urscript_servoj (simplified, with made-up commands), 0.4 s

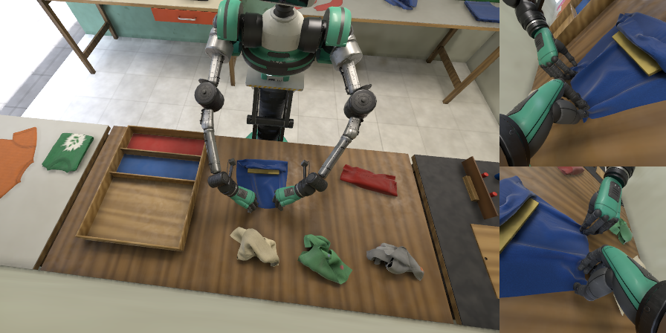R joints 68 12 -78 32 110 -58 -77, 598 -67 15, 0 1 -100, 18 98 1, 27, tips 15 25 124, 21 67 126, 4 67 125, -13 68 122, -28 70 109. L joints 74 25 -98 54 124 -43 -73, 578 80 16, 8 -3 -100, -19 98 -4, 0, tips 13 -40 125, 21 -48 125, 8 -52 127, -13 -47 121, -28 -49 110. Torso joints 313. Base. Camera 931 -22 962, -47 -5 -88, -12 99 1
right: servoj([1.1905, 0.2086, -1.3570, 0.5500, 1.9123, -1.0174, -1.3381])
right: rq_move(184)
right: set_thumb([0.015, 0.025, 0.124])
right: set_index([0.021, 0.067, 0.126])
right: set_middle([0.004, 0.067, 0.125])
right: set_ring([-0.013, 0.068, 0.122])
right: set_little([-0.028, 0.070, 0.109])
left: servoj([1.2921, 0.4429, -1.7098, 0.9426, 2.1718, -0.7500, -1.2783])
left: rq_move(255)
left: set_thumb([0.013, -0.040, 0.125])
left: set_index([0.021, -0.048, 0.125])
left: set_middle([0.008, -0.052, 0.127])
left: set_ring([-0.013, -0.047, 0.121])
left: set_little([-0.028, -0.049, 0.110])
set_torso([0.313])
set_base([0.000, 0.000, 0.0000])

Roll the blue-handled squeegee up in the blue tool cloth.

right: servoj([1.1830, 0.2279, -1.3517, 0.5668, 1.9126, -1.0187, -1.3438])
right: rq_move(216)
right: set_thumb([0.015, 0.030, 0.124])
right: set_index([0.021, 0.057, 0.125])
right: set_middle([0.004, 0.059, 0.125])
right: set_ring([-0.013, 0.059, 0.122])
right: set_little([-0.028, 0.062, 0.109])
left: servoj([1.2899, 0.4396, -1.7082, 0.9362, 2.1735, -0.7518, -1.2818])
left: set_thumb([0.019, -0.077, 0.106])
left: set_index([0.019, -0.030, 0.116])
left: set_middle([0.005, -0.039, 0.120])
left: set_little([-0.028, -0.050, 0.109])
set_base([0.000, 0.000, -0.0001])
